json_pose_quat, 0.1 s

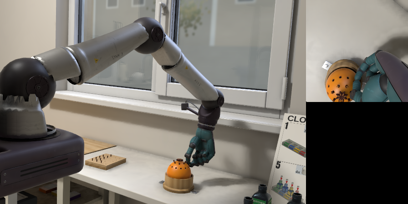R 594 -116 72, -72 13 -68, 69 1 -72, 0, tips 18 37 106, 19 52 108, 7 44 64, -10 42 57, -22 41 52. Base. Camera -366 -612 410, 82 56 -12, 56 -82 5
{"arm": {"position": [0.594, -0.116, 0.072], "rotation": [0.321, -0.664, -0.633, 0.236], "gripper": 0.000, "thumb": [0.018, 0.037, 0.106], "index": [0.019, 0.052, 0.108], "middle": [0.007, 0.044, 0.064], "ring": [-0.010, 0.042, 0.057], "little": [-0.022, 0.041, 0.052]}, "base": [0.000, 0.000, 0.000]}

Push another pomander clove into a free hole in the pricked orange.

{"arm": {"position": [0.591, -0.114, 0.070], "thumb": [0.019, 0.042, 0.104], "index": [0.019, 0.049, 0.106], "ring": [-0.010, 0.041, 0.058], "little": [-0.021, 0.041, 0.052]}}
